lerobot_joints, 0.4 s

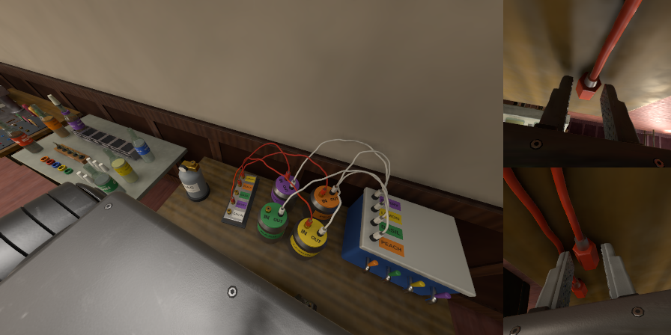R joints 9 20 -94 92 40 -101 -42, 174 -191 741, 2 -47 -88, 100 5 0, 31. L joints -7 45 -73 92 33 -87 -43, 137 469 740, -5 67 -75, -100 -6 1, 31. Torso joints 920. Base. Camera 117 36 1611, 56 30 -77, 47 -88 0
{"right_j1.pos": 8.8, "right_j2.pos": 20.4, "right_j3.pos": -94.2, "right_j4.pos": 91.7, "right_j5.pos": 39.8, "right_j6.pos": -101.2, "right_j7.pos": -41.5, "right_grip.pos": 28, "left_j1.pos": -6.9, "left_j2.pos": 45.1, "left_j3.pos": -72.9, "left_j4.pos": 91.6, "left_j5.pos": 33.0, "left_j6.pos": -87.3, "left_j7.pos": -43.1, "left_grip.pos": 28, "t1.pos": 919.7, "forward.pos": 0.0, "left.pos": 0.0, "turn_left.pos": 0.0}

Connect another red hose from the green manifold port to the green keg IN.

{"right_j1.pos": 8.6, "right_j2.pos": 20.4, "right_j3.pos": -94.0, "right_j4.pos": 91.4, "right_j5.pos": 39.7, "right_j6.pos": -100.8, "right_j7.pos": -41.7, "right_grip.pos": 0, "left_j1.pos": -6.8, "left_j2.pos": 45.1, "left_j3.pos": -73.0, "left_j4.pos": 91.7, "left_j5.pos": 33.0, "left_j6.pos": -87.4, "left_j7.pos": -43.0, "left_grip.pos": 0, "t1.pos": 919.3, "forward.pos": 0.0, "left.pos": 0.0, "turn_left.pos": 0.0}
